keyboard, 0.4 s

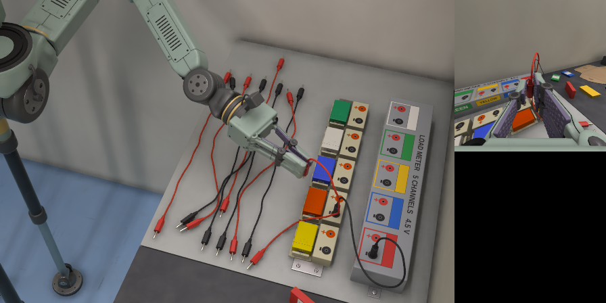R 130 932 750, 74 15 -66, -67 3 -74, 12. Base. Camera 1084, -1 77 64, 100 1 0

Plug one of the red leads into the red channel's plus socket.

> d44 f17 s63 k3 q16 l2 x3
